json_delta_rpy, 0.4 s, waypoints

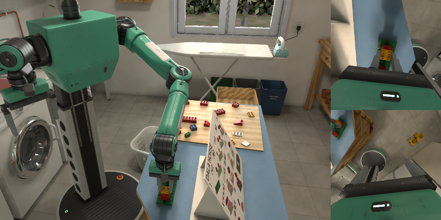R 445 -370 412, 0 0 -100, 0 -100 0, 110. L 652 -49 54, -1 0 -100, -82 -57 0, 31. Base. Camera 1193 -569 840, -62 60 -50, 71 71 -2

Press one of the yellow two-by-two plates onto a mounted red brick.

{"right": {"position": {"x": 0.0, "y": 1.2, "z": 0.4}}, "left": {"position": {"x": 3.0, "y": -1.2, "z": -7.5}, "rotation": {"roll": -0.5, "pitch": -0.6, "yaw": 0.0}, "grip": 0.00}, "base": {"forward": -0.1, "left": 0.5, "turn_left": 0.0}}
